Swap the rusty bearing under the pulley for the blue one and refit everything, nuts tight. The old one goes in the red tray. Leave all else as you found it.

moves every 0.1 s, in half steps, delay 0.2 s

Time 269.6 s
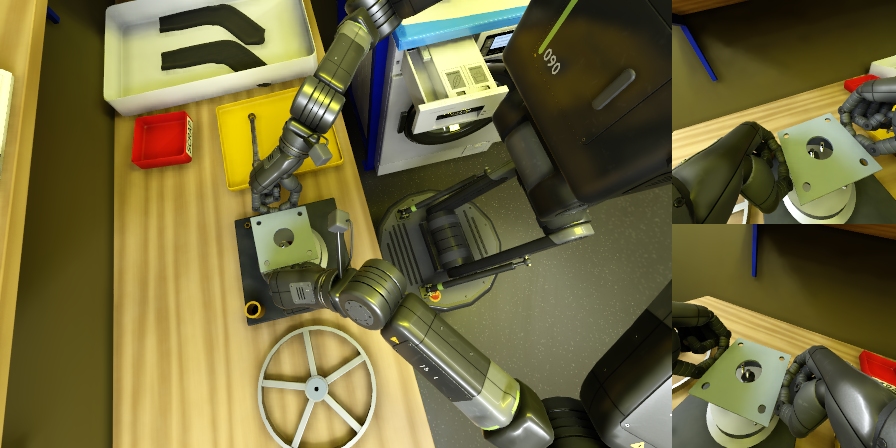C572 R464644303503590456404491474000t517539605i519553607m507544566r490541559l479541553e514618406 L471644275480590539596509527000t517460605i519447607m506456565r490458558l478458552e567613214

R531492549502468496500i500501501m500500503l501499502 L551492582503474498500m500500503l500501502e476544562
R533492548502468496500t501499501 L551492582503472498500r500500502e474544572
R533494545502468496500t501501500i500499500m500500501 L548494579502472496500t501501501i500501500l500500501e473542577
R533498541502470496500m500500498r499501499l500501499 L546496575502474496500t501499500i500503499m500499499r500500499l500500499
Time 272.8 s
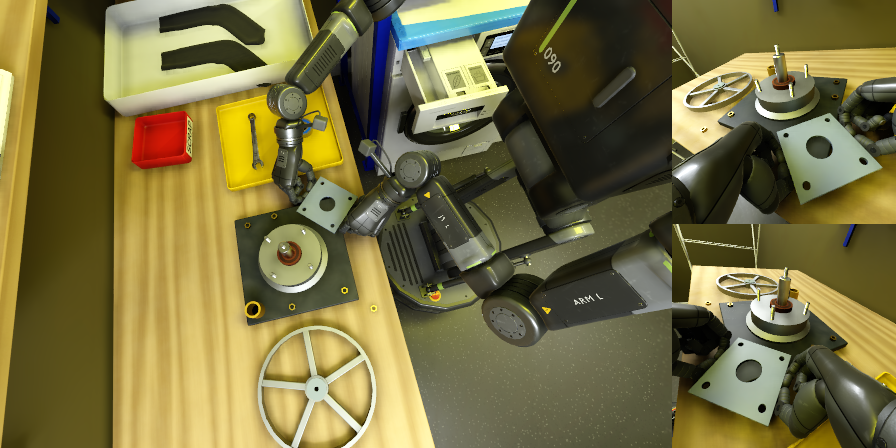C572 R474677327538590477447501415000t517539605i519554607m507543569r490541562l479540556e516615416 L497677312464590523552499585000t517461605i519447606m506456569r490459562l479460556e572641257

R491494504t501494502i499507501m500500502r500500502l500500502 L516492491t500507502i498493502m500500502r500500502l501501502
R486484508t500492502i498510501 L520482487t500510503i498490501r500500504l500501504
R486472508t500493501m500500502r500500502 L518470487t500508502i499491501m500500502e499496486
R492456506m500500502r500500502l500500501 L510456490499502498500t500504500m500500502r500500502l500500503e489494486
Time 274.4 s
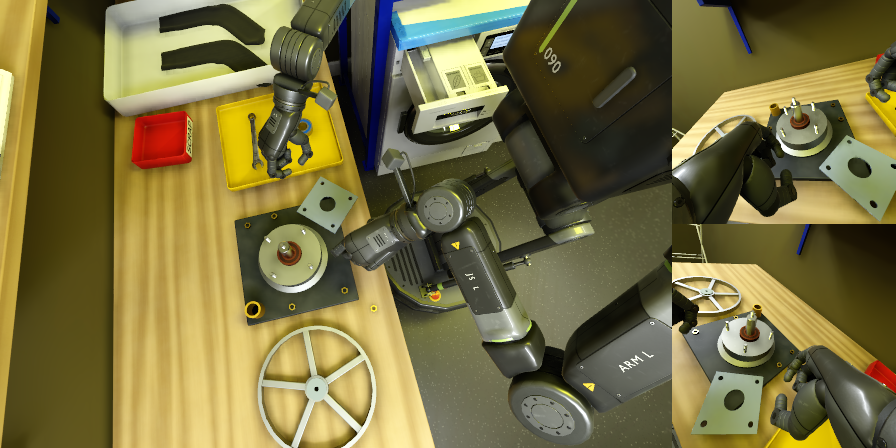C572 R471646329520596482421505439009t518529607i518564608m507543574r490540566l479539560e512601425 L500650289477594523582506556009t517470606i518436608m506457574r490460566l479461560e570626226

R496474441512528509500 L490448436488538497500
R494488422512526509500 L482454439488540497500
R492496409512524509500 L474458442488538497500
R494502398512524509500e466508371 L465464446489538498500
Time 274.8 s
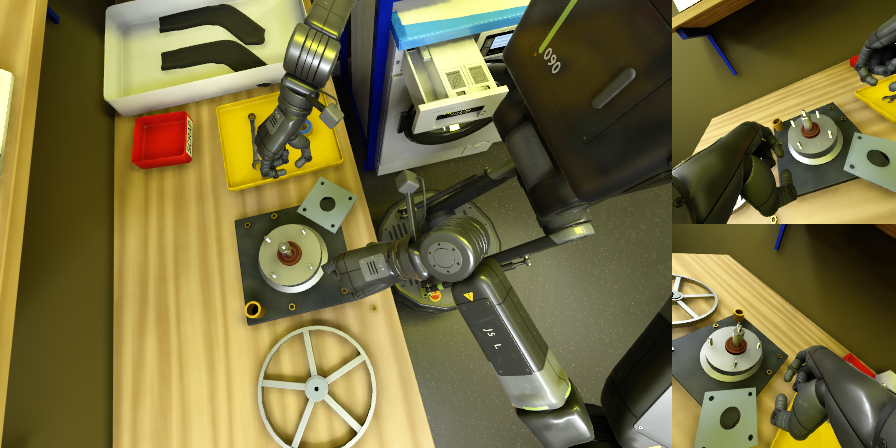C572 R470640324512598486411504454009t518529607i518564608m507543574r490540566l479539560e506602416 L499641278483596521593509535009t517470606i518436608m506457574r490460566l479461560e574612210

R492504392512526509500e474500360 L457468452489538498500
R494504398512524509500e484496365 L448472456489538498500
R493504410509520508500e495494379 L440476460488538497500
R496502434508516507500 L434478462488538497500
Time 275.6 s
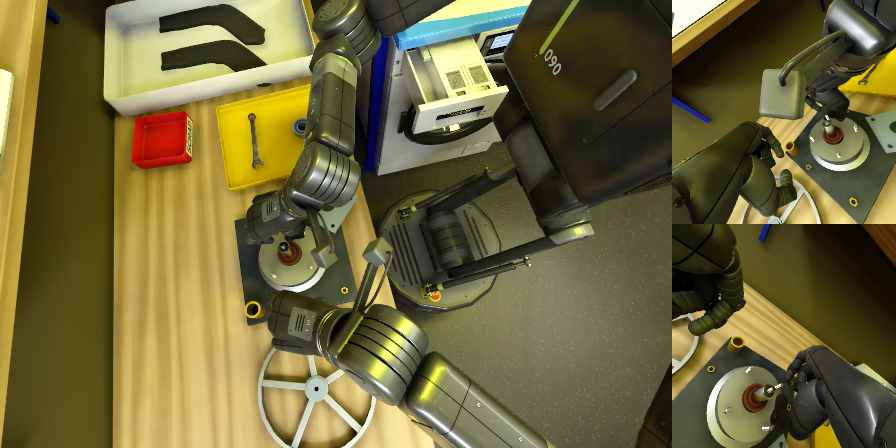C572 R466640288499600500401499485009t518529607i518564608m507543574r490540566l479539560e500603371 L479629256497599510597506478009t517470606i518436608m506457574r490460566l479461560e568593202

L444484472489532498500
L459488478492524499500
L473490483494516499500
L487492492496510501500
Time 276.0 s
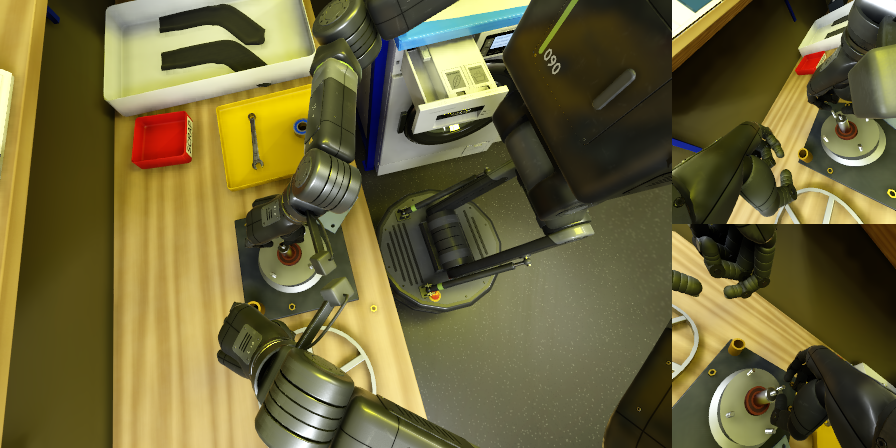C572 R466641287498600500401498486009t518529607i518564608m507543574r490540566l479539560e500603370 L467626250499600503590502456009t517470606i518436608m506457574r490460566l479461560e558590206

hold
hold
L502498503
hold
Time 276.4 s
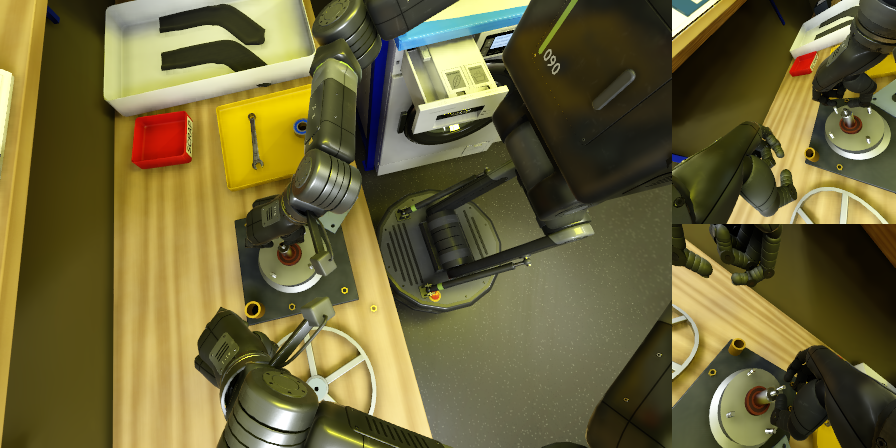C572 R466641287498600500401498486009t518529607i518564608m507543574r490540566l479539560e500603369 L462625247500600500585500447009t517470606i518436608m506457574r490460566l479461560e554589208

hold
hold
R500498503
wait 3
Rt500500501i500501502m499500501
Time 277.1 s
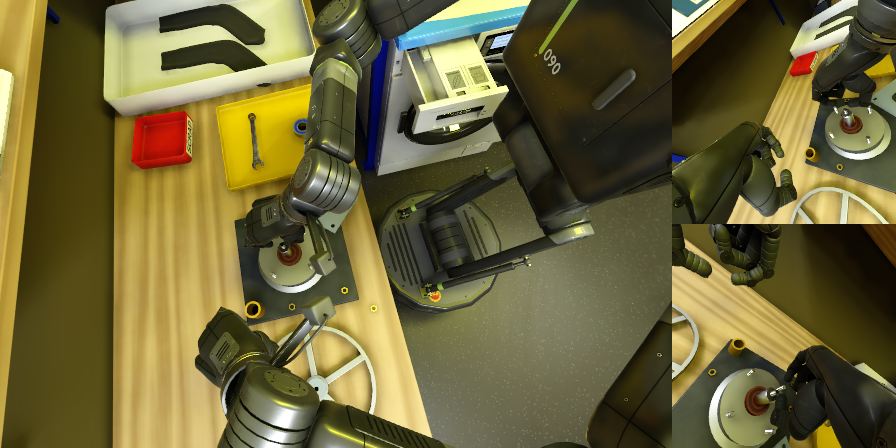C572 R466641287498600500401498485009t518529607i518564608m507543574r490540566l479539560e500603370 L462625247500600500585500447009t517470606i518436608m506457574r490460566l479461560e554589208

Rt500493509i499510511m499501512
Rt500478517i499524517m498514535
Rt501466515i502535513m499544547
Rt500468506i505527504m501558535
Rt497482499i507514498m501543513
Rt497492498i505504499m502523501
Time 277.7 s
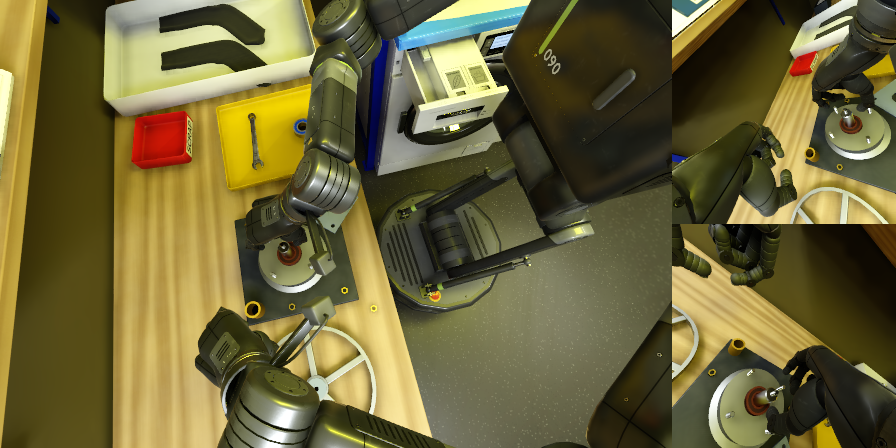C572 R466641287498600500401498485053t518508624i517591626m504559612r490540566l479539560e500603370 L462625247500600500585500447009t517470606i518436608m506457574r490460566l479461560e554589208

hold
Rt499498500
hold
hold
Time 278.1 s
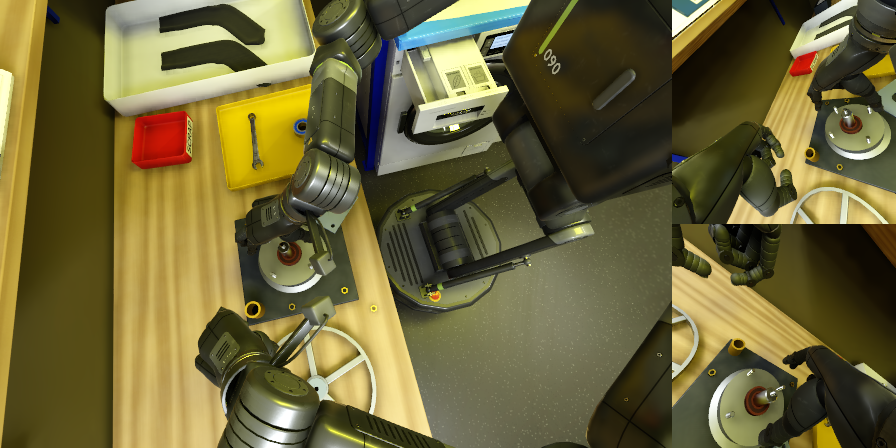C572 R466641287498600500401498485096t515489623i524604625m506605625r490540566l479539560e500603370 L462625247500600500585500447009t517470606i518436608m506457574r490460566l479461560e554589208

hold
R501510502t500508501i500497501m500496500
R501524502t500512501i500491501m500491500
R502546503t500513501i500488501m500488500
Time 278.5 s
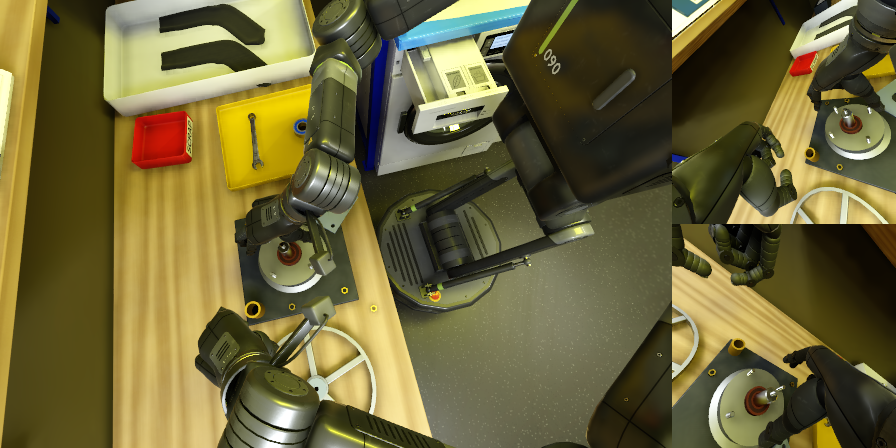C572 R466641287498600500401498485096t515488623i524605624m507606625r490540566l479539560e500603370 L462625247500600500585500447009t517470606i518436608m506457574r490460566l479461560e554589208

R502560503t500512500i500489499m500488500
R502566503t500506500i500491499m500489500
R501562502t500504500i500496500m500495500
R501552502t500504500m500499500e510516497
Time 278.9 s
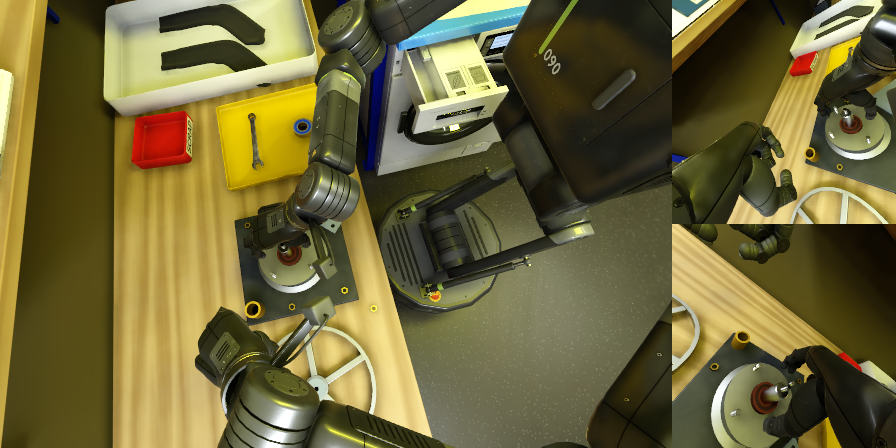C572 R466651287498600500401498485072t515504624i524591625m507591625r490540566l479539560e502606370 L462625247500600500585500447009t517470606i518436608m506457574r490460566l479461560e554589208

R502536503t500502500i500498500m500499500e504508499
R501516504i500498500
hold
R501500502
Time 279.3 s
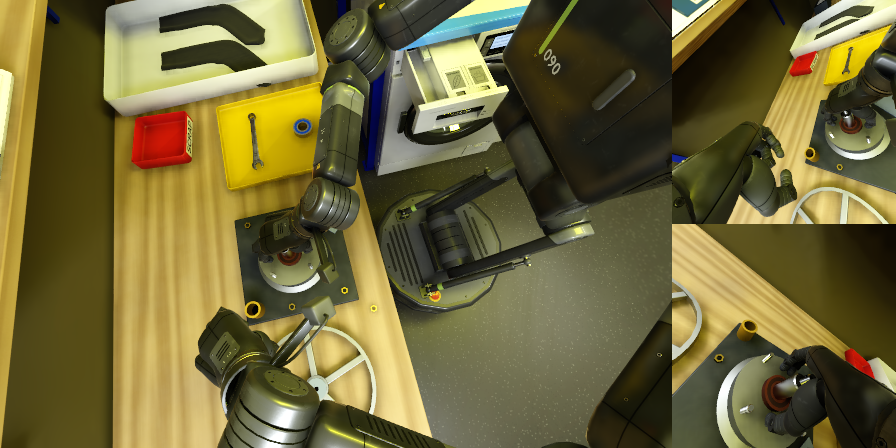C572 R466660287498600500401498485064t515508624i524587625m507587625r490540566l479539560e504610370 L462625247500600500585500447009t517470606i518436608m506457574r490460566l479461560e554589208

R501500502t499499500
hold
Rt500505500i500495500m500495500
hold
Ri500495500m500495500
Rt500505500i500495500m500495500
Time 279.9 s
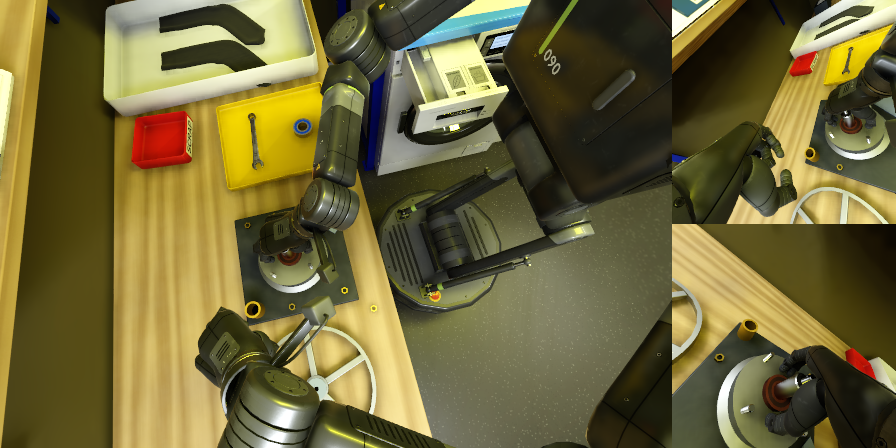C572 R466661287499600500401499485061t515508624i524583625m507584625r490540566l479539560e504610370 L462625247500600500585500447009t517470606i518436608m506457574r490460566l479461560e554589208

Rt500505500i500495500m500495500
Rt500505500i500495500m500495500
Rt500505500i500495500m500495500
Rt500505500i499500500m499500500
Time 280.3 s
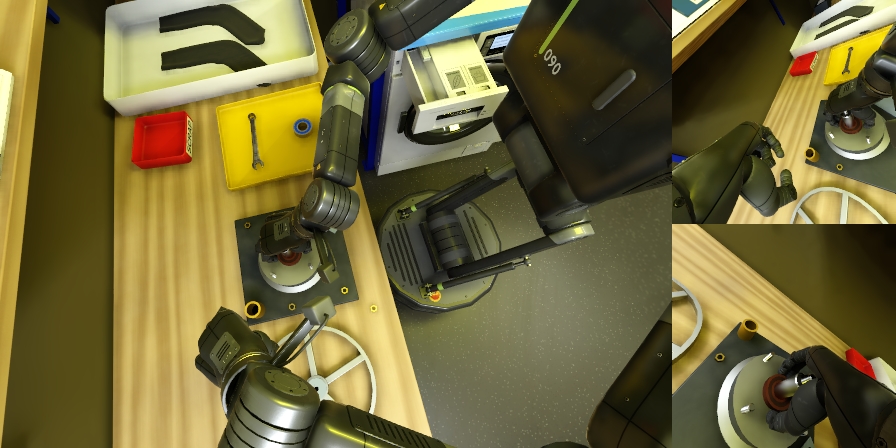C572 R466660287499600500401499485051t515512624i524578625m507578625r490540566l479539560e504610370 L462625247500600500585500447009t517470606i518436608m506457574r490460566l479461560e554589208

Rt500505500i500501500m500501500
Rt500501500i500499500m500499500
Rt501518497i499489498m500490497r500500498l500500499
Rt503536490i498479495m499480494r500500497l500500497
Rt505549481i497473492m499475490r500500497
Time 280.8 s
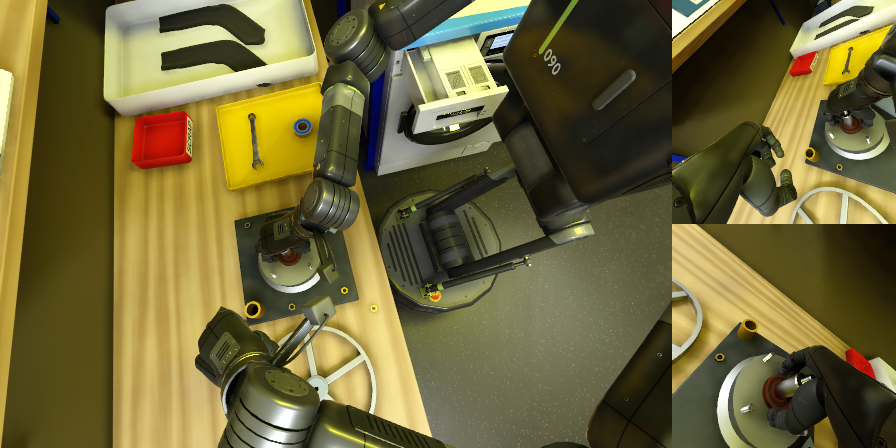C572 R466660287499600500401499485048t515514624i524577626m506577626r490540566l479539560e504610370 L462625247500600500585500447009t517470606i518436608m506457574r490460566l479461560e554589208

Rr500500497l501500497
Rt505548481i497473492m500474491r500500497
Rr500500497l501501498
Rt505548480i497472492m499474490r500500497l500500498
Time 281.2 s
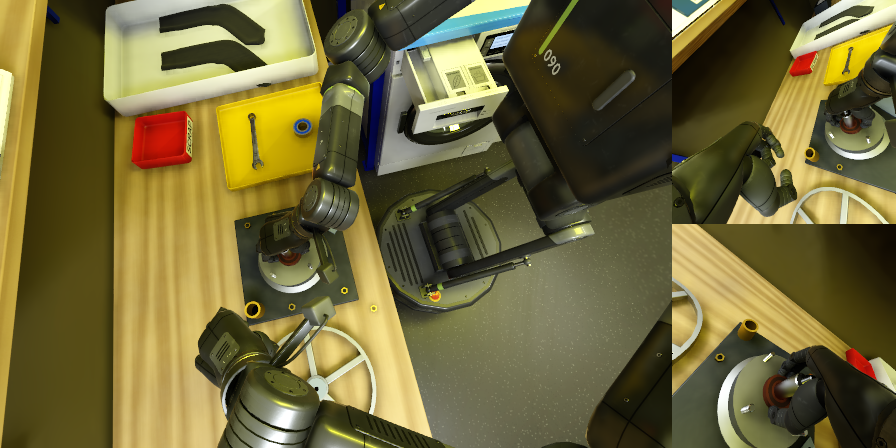C572 R466661287499600500401499485043t515517624i524575625m506575625r490540562l479539556e504610370 L462625247500600500585500447009t517470606i518436608m506457574r490460566l479461560e554589208

hold
Rr500501497l500500498
hold
hold
R501498504500494500500r499501499l500501499
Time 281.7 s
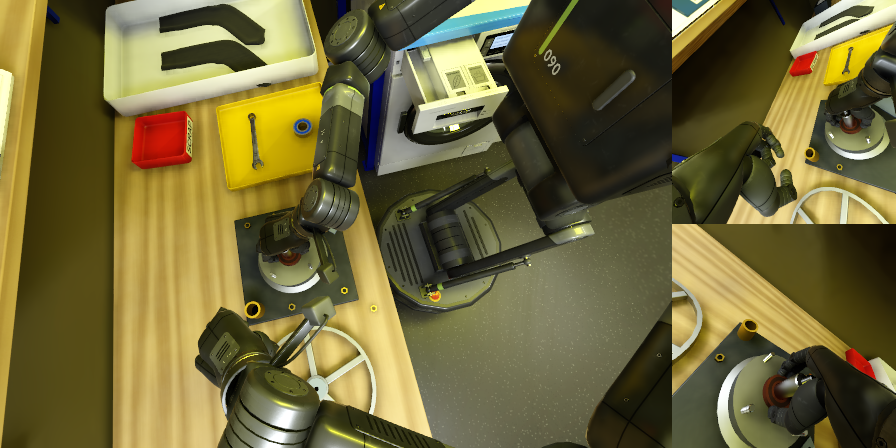C572 R466660287498600500401498485043t515517624i524575625m505575625r491540559l479540553e504610370 L462625247500600500585500447009t517470606i518436608m506457574r490460566l479461560e554589208

R501498504501486502500
R501494504501472502500
R502492503500462500500t503548480m500475490r500502499l500501499
R501488502498452501500
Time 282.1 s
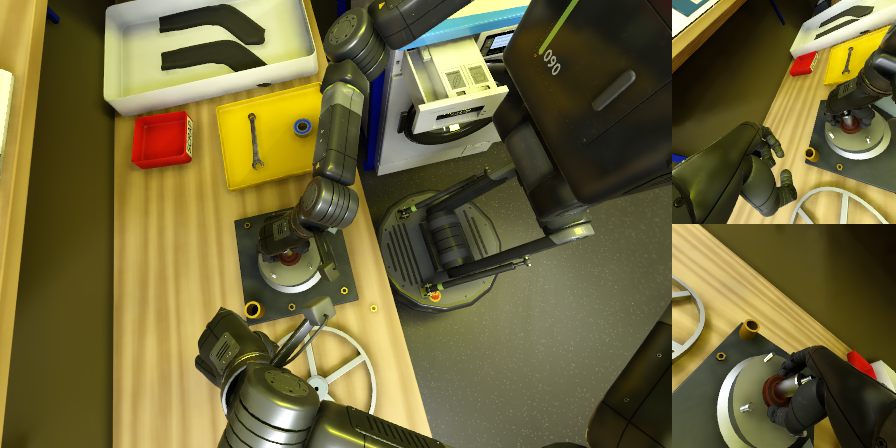C572 R466660287499600500402499483043t516517624i524575625m505575625r490541557l479541552e504610371 L462625247500600500585500447009t517470606i518436608m506457574r490460566l479461560e554589208

R501486502498446501500
R501484502498448501500
R501482502497454500500e484474529
R501482502498464501500t501548480
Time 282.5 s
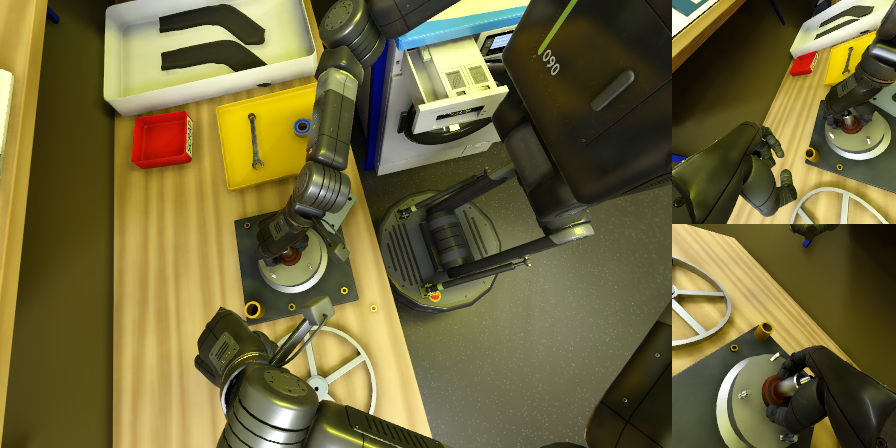C572 R466660287498600500412498453043t517517624i523575626m505574625r490543556l478542551e502608378 L462625247500600500585500447009t517470606i518436608m506457574r490460566l479461560e554589208

R501482502498474501500
hold
hold
hold
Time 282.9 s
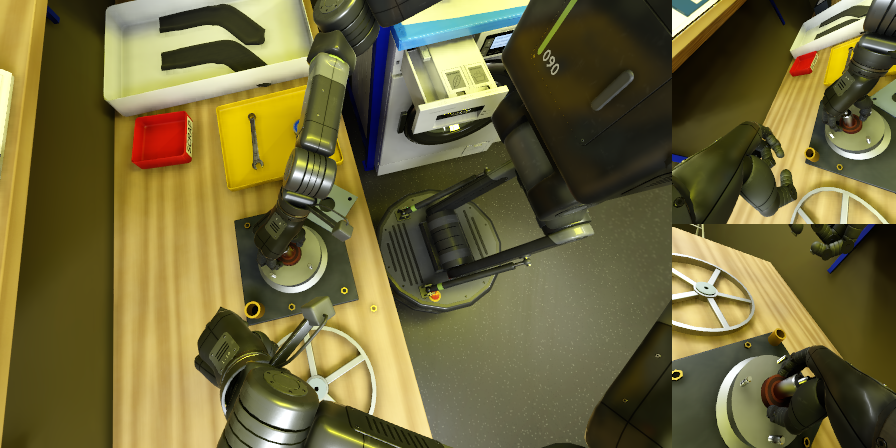C572 R466659287498600499425498433043t517517624i523575626m505575625r490543556l478542551e500605382 L462625247500600500585500447009t517470606i518436608m506457574r490460566l479461560e554589208

R502498503500500500500
hold
R502496503t501548480
hold
R501498502
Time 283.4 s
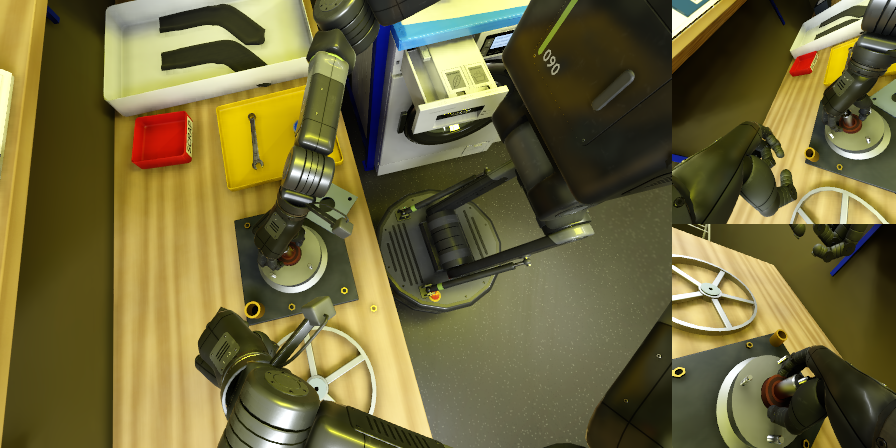C572 R466659287499600499428498431043t516517624i523575626m505575625r490543556l478542551e500605382 L462625247500600500585500447009t517470606i518436608m506457574r490460566l479461560e554589208

hold
hold
hold
hold
hold
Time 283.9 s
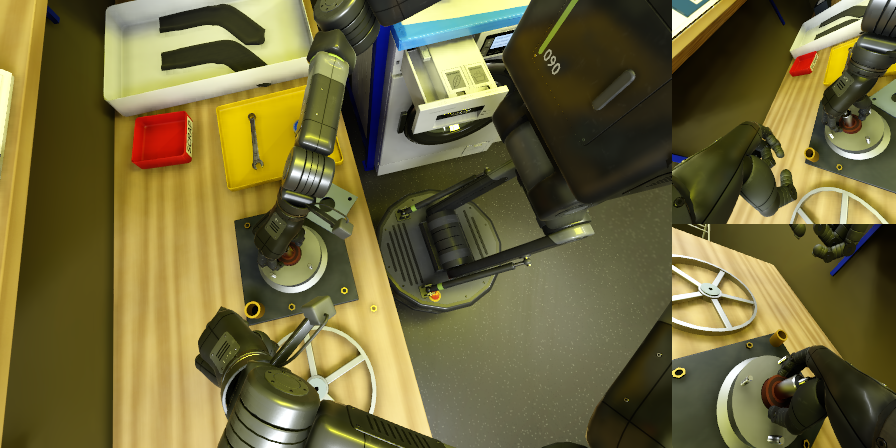C572 R466659287499600499427498431043t515517624i523575626m505575625r490543556l478542551e500605382 L462625247500600500585500447009t517470606i518436608m506457574r490460566l479461560e554589208

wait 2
Rt501540486i498478494m500479492
Rt500516497i499491498m500492498
Rt500499500i500501500m500500501
Rt500499500i500501500m500501500
Rt500499500i500502500m500501500
Rt500499500i500502500m500502500
Rt500496500i500504500m500504500r500500501l500500501
Rt500493500i500508500m500509499r500498504l501498503
Rt500496500i500505500m501506499r500499503l501497504
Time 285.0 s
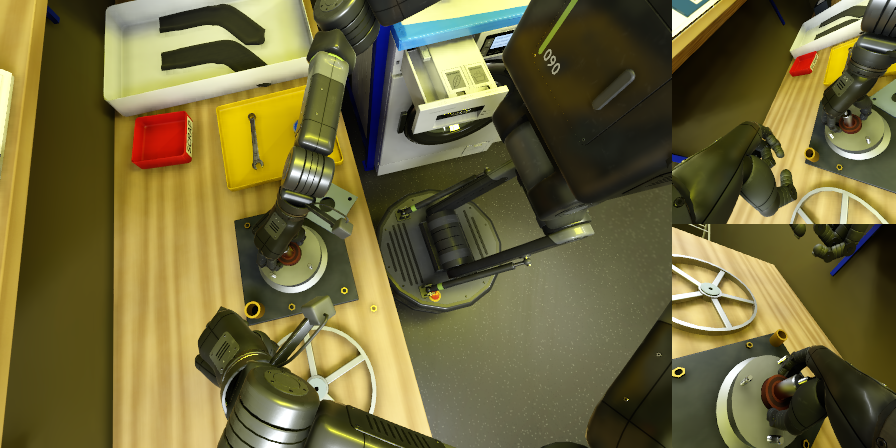C572 R466659287499600499428498431049t515514624i524577626m505577626r490543556l478542551e500605382 L462625247500600500585500447009t517470606i518436608m506457574r490460566l479461560e554589208

Rt500499500i500501500m501501500r500498506l501498505
Rt500502500
Rr500500504l500500503
Rr500500502
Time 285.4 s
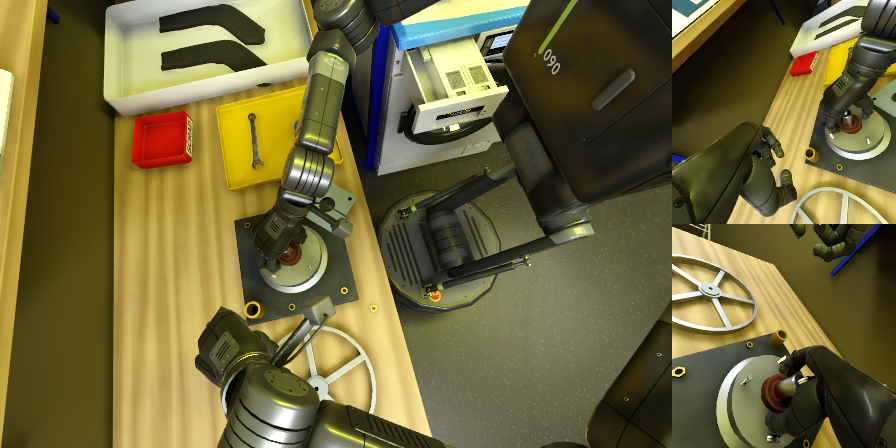C572 R466659287499600499428499431060t515509624i524584626m506584625r490541560l479539555e500605382 L462625247500600500585500447009t517470606i518436608m506457574r490460566l479461560e554589208

Rr500500502l500500502
R501498502498498501500r500500502
R501504502
R501510504
hold
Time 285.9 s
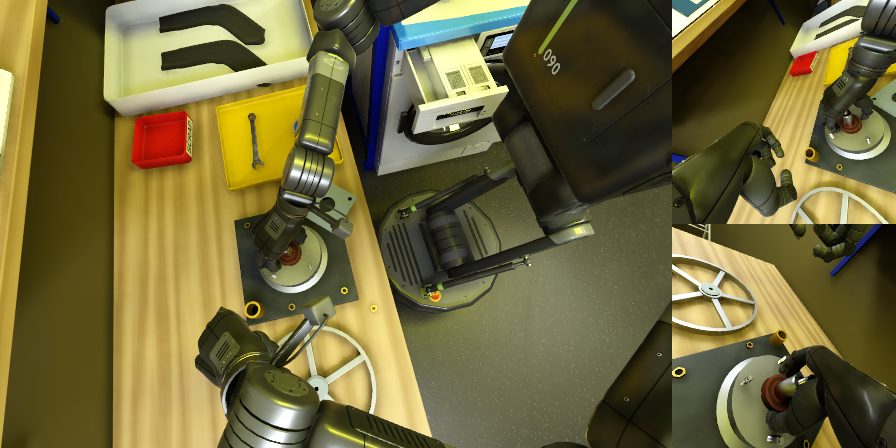C572 R466659286498600499428498431058t515510624i524583626m506583626r490540565l479539559e500605382 L462625247500600500585500447009t517470606i518436608m506457574r490460566l479461560e554589208

hold
R501500502
hold
hold
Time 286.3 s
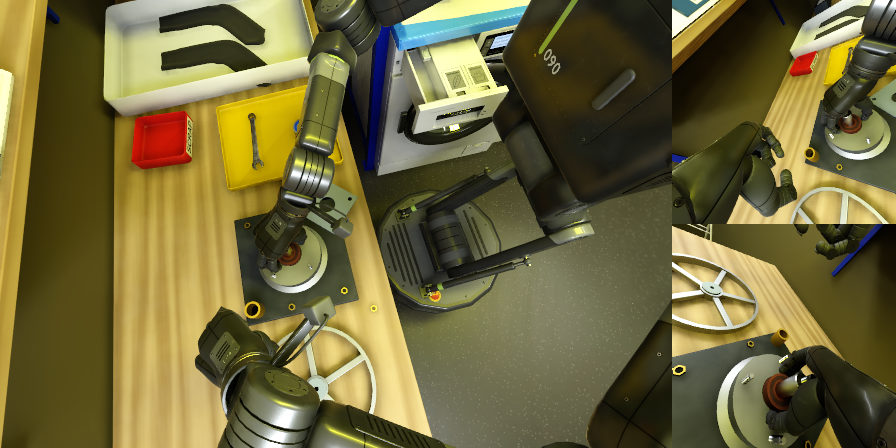C572 R466660287498600499428498430057t515511624i524583626m506583626r490541566l479539559e500605382 L462625247500600500585500447009t517470606i518436608m506457574r490460566l479461560e554589208

Rt500505500i500496499m500494499
hold
Rt500505500i500495500m500495500
Rt500505500i500496500m500495500
Rt500505500i500495500m500501500
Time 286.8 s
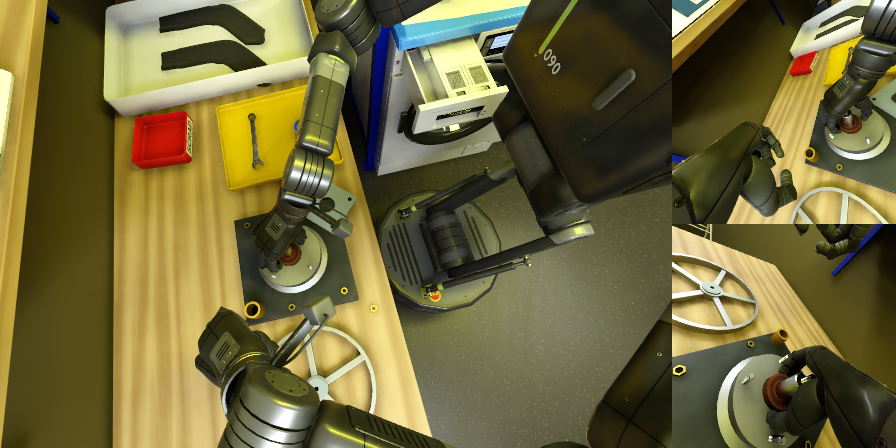C572 R466660287498600499428498430054t515511624i524580625m506579625r490541566l479539559e500605382 L462625247500600500585500447009t517470606i518436608m506457574r490460566l479461560e554589208

Ri500500501m500501500
Rt501516498i499493499m500492498r500500499l500500499
Rt503534491i498483497m500482495r500500497l501500497
Rt505548481i498474493m499475491
Rr500500497l501501497
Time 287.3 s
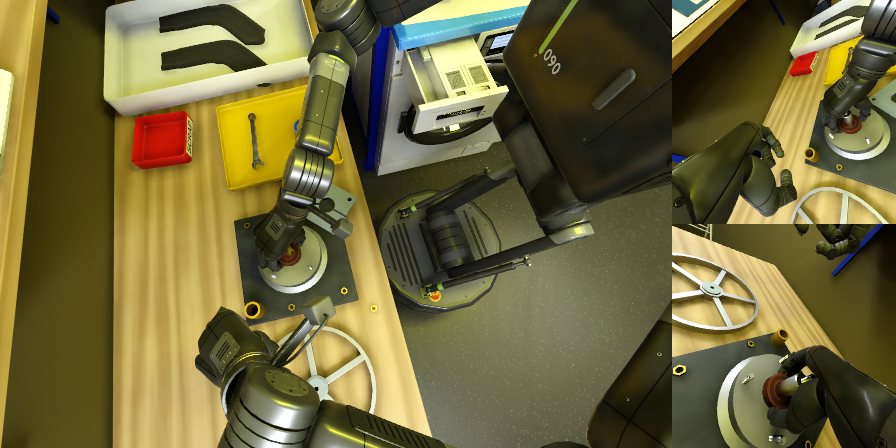C572 R466660287498600499428498430045t515516624i524576625m506576625r490541565l478539559e500605382 L462625247500600500585500447009t517470606i518436608m506457574r490460566l479461560e554589208

Rt505549480i497473492m499473490r500500497
Rr500500497l500500498
Rr500500497l500500498
hold
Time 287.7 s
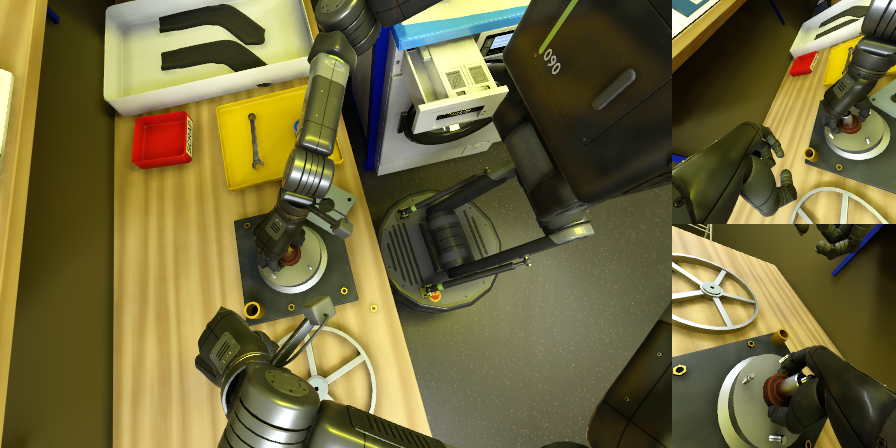C572 R466660287498600499428498430043t515518624i524575625m506576625r490541562l479540556e500605382 L462625247500600500585500447009t517470606i518436608m506457574r490460566l479461560e554589208

Rr500501497l500501498
hold
hold
R501498504500508500500r499501499l500501499
R501494504500516500500
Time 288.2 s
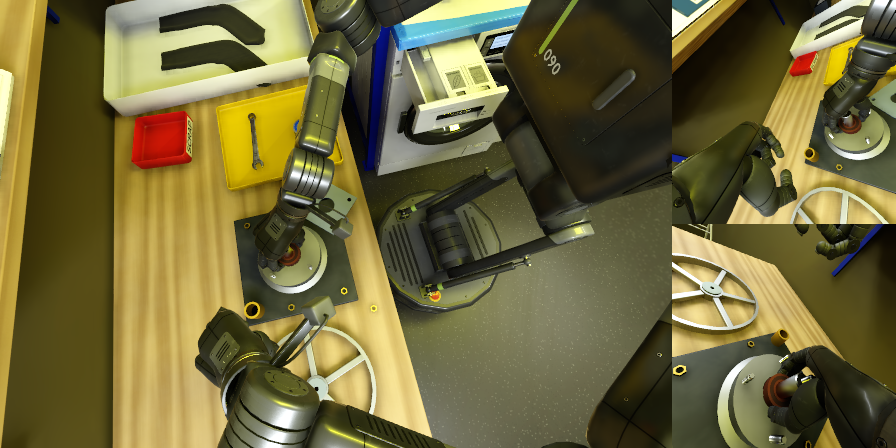C572 R466660286498600499428498430043t515518624i524575625m506575625r490541558l479540553e500605382 L462625247500600500585500447009t517470606i518436608m506457574r490460566l479461560e554589208

R501488504500528500500
R501482504498540501500r500501499l500501499
R501476504498548501500
R501470504498554501500
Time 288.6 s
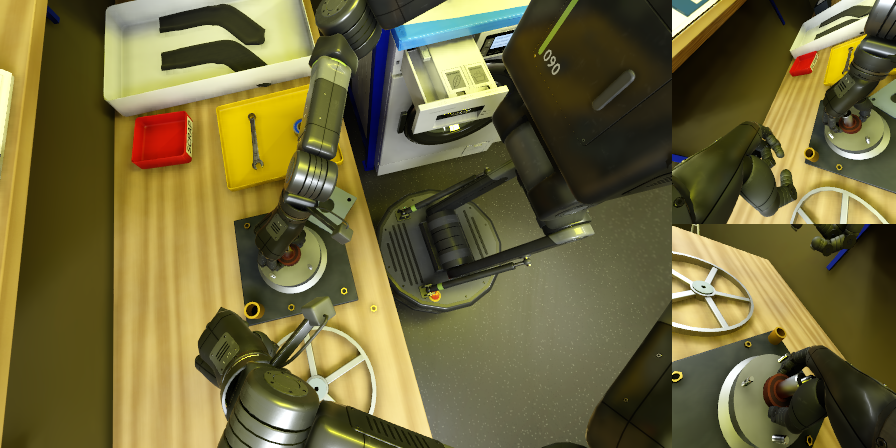C572 R466660286499600499422499438043t515518624i524575625m506576625r490542557l478541552e501606381 L462625247500600500585500447009t517470606i518436608m506457574r490460566l479461560e554589208

R501468504501552502500e503498460
R501470504500548503500
R501472504500536503500
R501478504498526501500
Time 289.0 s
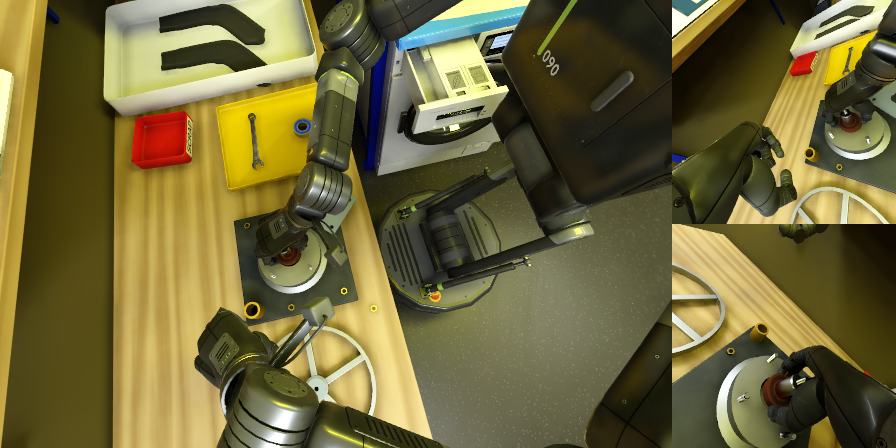C572 R466658287499600500406499467043t516518624i524575626m506576626r490543556l478542551e502609375 L462625247500600500585500447009t517470606i518436608m506457574r490460566l479461560e554589208

R501482504
hold
hold
R501484504500494500500
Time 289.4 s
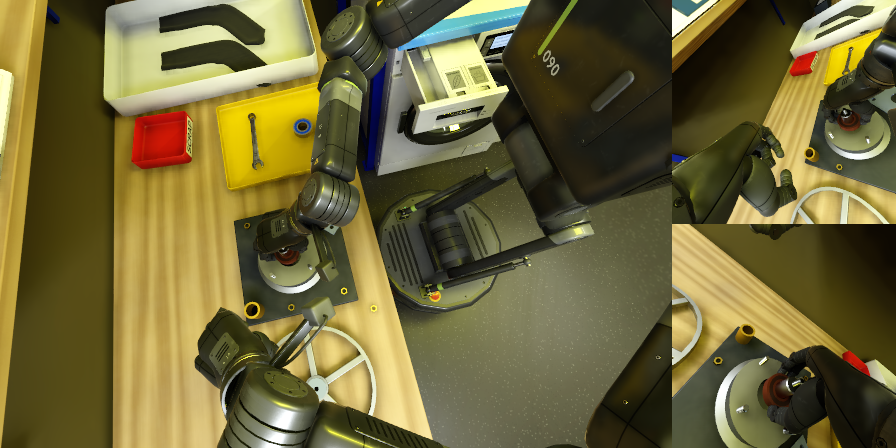C572 R466656287498600500401498485043t516518624i524575626m506575626r490543556l478542551e503609370 L462625247500600500585500447009t517470606i518436608m506457574r490460566l479461560e554589208

R502482503500486500500
R502478503498472501500
R502474503498462501500t502548479
R502470503498452501500
